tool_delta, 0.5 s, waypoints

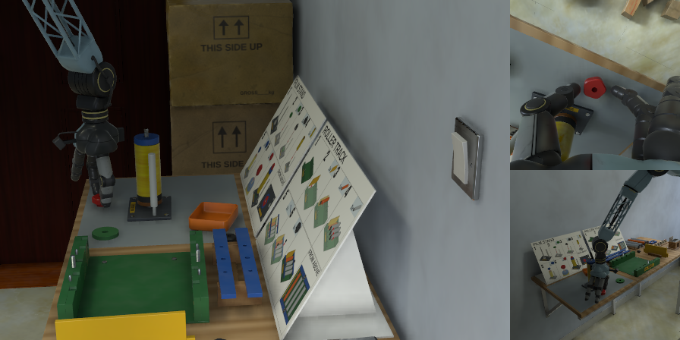R -373 691 1899, 1 100 0, -43 1 90, 54, tips 0 -38 176, 30 122 160, 0 39 178, -30 120 161. Camera 723, 0 32 95, 100 1 0

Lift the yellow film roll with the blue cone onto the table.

R472479375500500543513t500492500i500502498m500505500r500504497
